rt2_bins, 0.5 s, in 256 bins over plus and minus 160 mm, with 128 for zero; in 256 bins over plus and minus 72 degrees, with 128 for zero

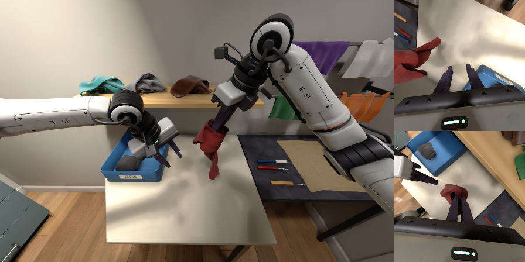R 507 -69 324, 29 23 -93, 63 -77 0, 8. L 473 86 201, 26 -23 -94, -51 79 -33, 42. Base. Head 0 38. Camera 156 0 576, 79 0 -61, 0 -100 0

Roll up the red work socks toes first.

0 130 128 126 128 129 118 241 134 117 132 147 108 112 169 128 128 128 128 128
